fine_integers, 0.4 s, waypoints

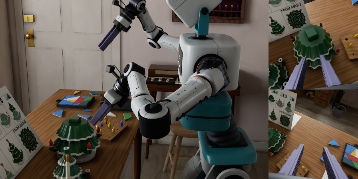R 493 -239 393, 62 16 -77, 25 -97 0, 52. L 462 129 175, 57 -23 -79, -38 -93 0, 37. Base. Camera 244 1419 689, 6 -96 -29, -100 -6 1
49309,-23937,39253,-28518,-3565,-10400,5173,46165,12868,17483,28040,-5468,9571,3651,0,0,0

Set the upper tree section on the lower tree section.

49307,-23928,39274,-28525,-3564,-10404,5172,50794,26877,18762,30100,1534,9912,4101,-28,-11,-6
